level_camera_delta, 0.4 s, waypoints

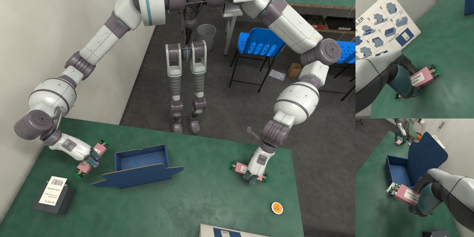R -390 763 256, 0 100 0, 86 0 -50, 43, tips 22 28 152, 29 91 154, 6 92 154. L 329 909 229, 1 100 -1, 38 1 93, 45, tips 21 -24 153, 30 -89 155, 6 -90 154. Base. Camera 930, -2 86 50, 100 2 0

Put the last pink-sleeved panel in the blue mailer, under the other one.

R500500500500500500485t502526493i500483496m500490498 L500496500501500500484t502475495i500515497m500510498 B500500500
